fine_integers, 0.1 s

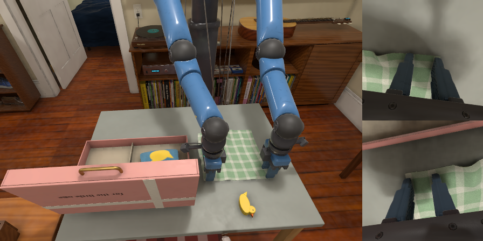R 653 -79 14, 0 -1 -100, -100 1 0, 30. L 658 137 14, 0 0 -100, 100 -1 0, 30. Base. Camera 1067 -193 662, -74 3 -68, 6 100 -2
65336,-7881,1359,22100,-22275,71,2960,65835,13719,1376,22290,22100,62,2963,0,0,0

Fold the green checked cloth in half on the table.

65192,-7924,1020,22074,-22248,-55,2560,65805,13740,1035,22293,22102,49,2563,-5,11,0
